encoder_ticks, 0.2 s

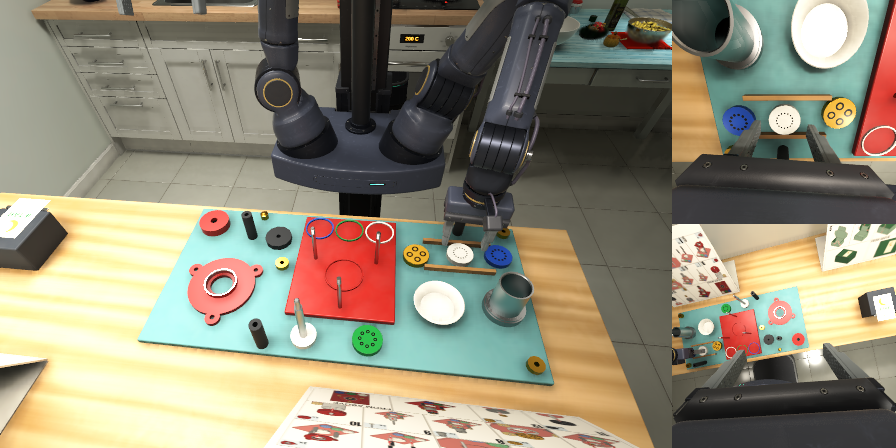R joints 75 -28 53 73 13 97 -13, 361 -263 1327, 37 1 -93, -10 -99 -6, 110. L joints 0 22 -2 113 -26 48 12, 409 242 923, 0 0 -100, -9 -100 0, 65. Torso joints 513. Base. Camera 912 59 1495, -67 -10 -73, -12 99 -3
2902,1732,2647,2875,2192,3146,1900,110,2045,2302,2023,3331,1748,2590,2180,65,513,0,0,2048

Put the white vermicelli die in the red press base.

2777,1792,2568,2894,2136,3139,1925,110,2045,2302,2023,3331,1748,2589,2181,65,513,0,0,2048
